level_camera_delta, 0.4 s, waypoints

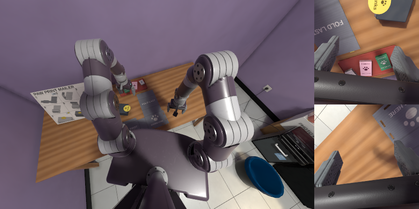R 135 688 319, 0 100 0, -99 0 15, 94. L -226 669 465, 0 100 0, -99 0 15, 94. Base. Camera 1592, 0 88 47, 100 0 0

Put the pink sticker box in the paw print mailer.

R501500499500500500500 L501499499500500500500 B522540443
